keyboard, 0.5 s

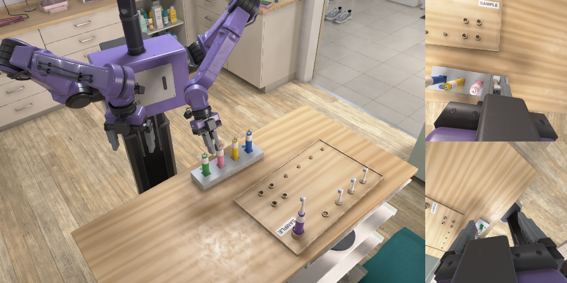R -254 638 734, 0 100 0, -99 0 13, 94. L -37 828 919, 25 89 -37, -82 0 -57, 14. Base. Camera 1004, -3 65 76, 100 5 0

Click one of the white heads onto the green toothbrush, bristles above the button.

L> a14 f2 w7 x14
